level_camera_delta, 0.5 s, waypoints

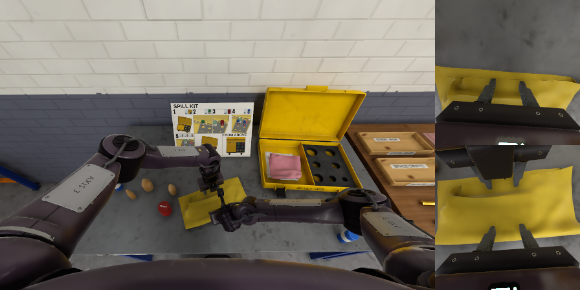R 11 780 235, -15 91 38, 93 0 36, 51. L -32 782 335, -1 100 0, 93 1 37, 50. Base. Head 0 52. Camera 798, 0 79 62, 100 0 0

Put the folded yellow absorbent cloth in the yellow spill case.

R501504499500500500499 L500504500500500500500 B500500500
